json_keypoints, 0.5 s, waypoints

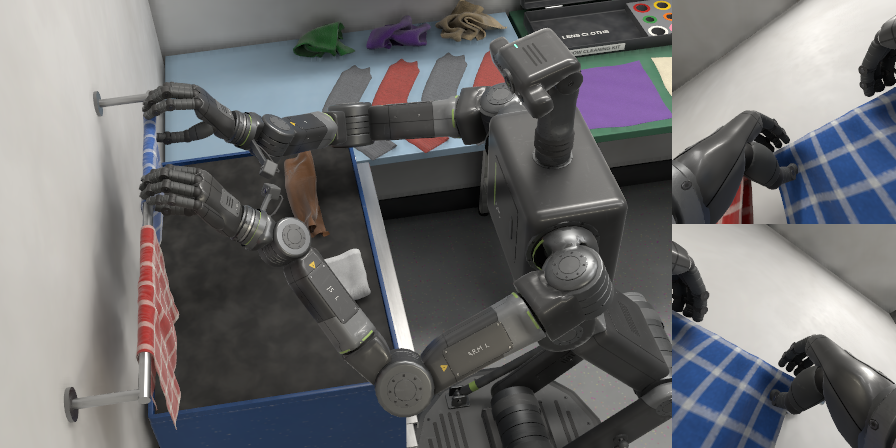R 681 -94 1359, 99 16 0, 0 0 100, 38, tips 15 20 124, 21 72 125, 4 73 125, -13 72 122, -27 74 109. L 680 78 1358, 99 -15 -1, -1 0 -100, 34, tips 15 -23 124, 21 -71 125, 4 -72 125, -13 -71 122, -28 -72 109. Base. Camera 464 1098 2286, -4 -70 -72, -99 13 -6
{"right": {"points": [562.3, -113.5, 1358.5, 680.8, -94.0, 1329.7, 680.7, -93.9, 1387.3], "thumb": [14.7, 20.0, 124.5], "index": [21.3, 72.2, 125.3], "middle": [3.8, 72.9, 125.0], "ring": [-12.7, 72.0, 122.0], "little": [-27.5, 74.4, 109.2]}, "left": {"points": [561.7, 96.3, 1358.7, 680.1, 78.3, 1330.9, 680.6, 78.5, 1384.8], "thumb": [15.2, -22.7, 124.2], "index": [21.1, -71.2, 125.3], "middle": [3.7, -72.0, 125.2], "ring": [-12.5, -70.6, 122.0], "little": [-28.0, -72.4, 109.0]}, "base": [0.0, 0.0, 0.000]}

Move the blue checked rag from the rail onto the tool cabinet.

{"right": {"points": [577.7, -113.1, 1361.9, 696.1, -93.5, 1338.3, 696.0, -93.4, 1385.9], "thumb": [15.1, 25.1, 124.2], "index": [21.3, 70.2, 125.3], "middle": [3.8, 70.1, 125.0], "ring": [-12.7, 67.7, 122.0], "little": [-27.6, 69.8, 109.2]}, "left": {"points": [576.8, 97.0, 1362.1, 695.3, 79.1, 1335.4, 695.5, 79.2, 1387.9], "thumb": [15.2, -22.6, 124.4], "index": [21.1, -70.2, 125.2], "middle": [4.7, -70.6, 125.1], "ring": [-12.5, -71.3, 122.0], "little": [-27.0, -73.2, 109.1]}, "base": [0.0, 0.6, 0.000]}
